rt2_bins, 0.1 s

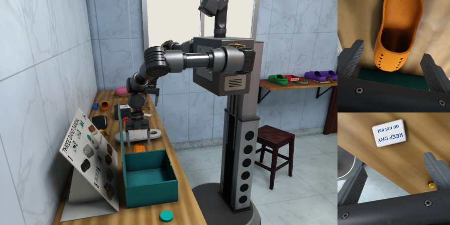R 356 -438 78, 16 16 -97, 70 -72 0, 88. L 531 137 66, 3 28 -96, -99 14 1, 88. Base. Camera 664 1203 611, -25 -91 -34, -96 27 -2

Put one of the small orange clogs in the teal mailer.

0 128 128 128 128 128 128 51 128 130 121 128 128 128 51 128 128 128
